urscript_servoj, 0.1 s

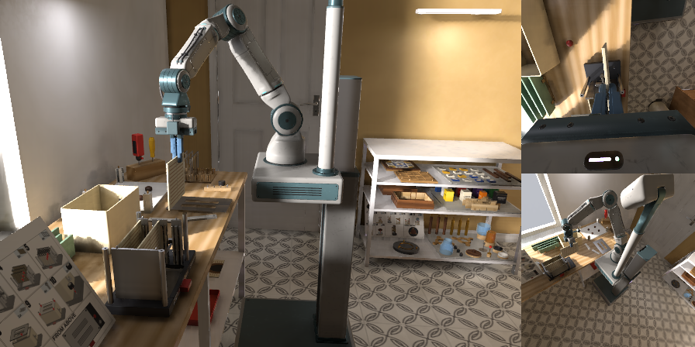R joints -2 29 54 111 -27 52 -20, 382 331 314, 0 5 -100, -100 1 0, 3. Torso joints 599. Base. Camera 74 1491 623, 5 -96 -29, -100 -6 1
servoj([-0.0422, 0.5003, 0.9418, 1.9338, -0.4746, 0.9132, -0.3480])
rq_move(248)
set_torso([0.599])
set_base([0.000, 0.000, 0.0000])

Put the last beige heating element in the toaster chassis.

servoj([-0.2310, 0.5857, 0.8947, 1.7800, -0.5103, 0.9791, -0.2512])
rq_move(255)
set_base([0.000, 0.000, 0.0001])
